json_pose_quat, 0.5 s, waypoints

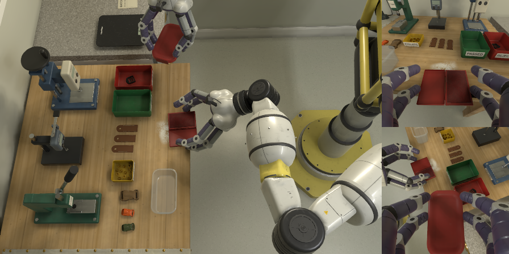R 879 79 205, 8 47 -88, 98 -17 0, 74, tips 29 -50 235, 29 50 234, -29 58 235, -29 -58 235. L 778 320 44, 81 20 -55, 23 -97 0, 130, tips 29 78 235, 29 -77 235, -29 -81 234, -29 81 234. Camera 611 877 1340, 10 -39 -92, -99 -16 -4
{"right": {"position": [0.879, 0.079, 0.205], "rotation": [0.158, -0.742, -0.623, -0.190], "gripper": 0.074, "thumb": [0.029, -0.050, 0.235], "index": [0.029, 0.050, 0.234], "middle": [-0.029, 0.058, 0.235], "ring": [-0.029, -0.058, 0.235]}, "left": {"position": [0.778, 0.320, 0.044], "rotation": [0.056, -0.875, -0.104, -0.469], "gripper": 0.130, "thumb": [0.029, 0.078, 0.235], "index": [0.029, -0.077, 0.235], "middle": [-0.029, -0.081, 0.234], "ring": [-0.029, 0.081, 0.234]}}

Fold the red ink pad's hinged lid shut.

{"right": {"position": [0.879, 0.078, 0.204], "rotation": [0.158, -0.742, -0.623, -0.188], "gripper": 0.075, "thumb": [0.029, -0.050, 0.234], "middle": [-0.029, 0.002, 0.218], "ring": [-0.029, -0.003, 0.218]}, "left": {"position": [0.768, 0.338, 0.043], "rotation": [0.037, -0.880, -0.071, -0.468], "index": [0.029, -0.078, 0.235], "middle": [-0.029, -0.070, 0.235], "ring": [-0.029, 0.069, 0.235]}}
